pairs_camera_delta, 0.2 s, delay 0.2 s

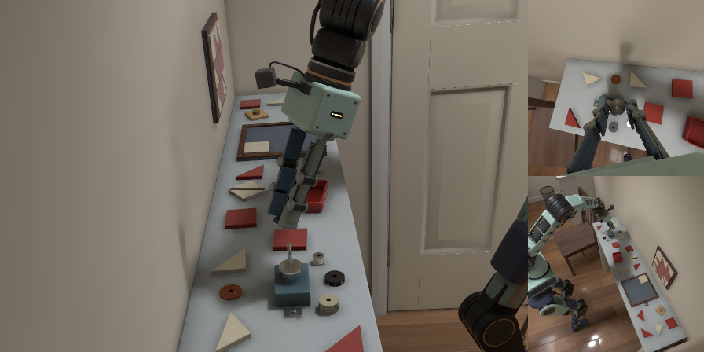R 29 44 800, -30 92 27, -37 -37 85, 33. Base. Camera 518, -8 -89 -44

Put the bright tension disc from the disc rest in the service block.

position x=+4 y=+22 z=-25 rotation rx=-0.5 ry=-3.1 rz=-0.4 grip=-4 | base forward=+0 left=+0 turn_left=+0.0
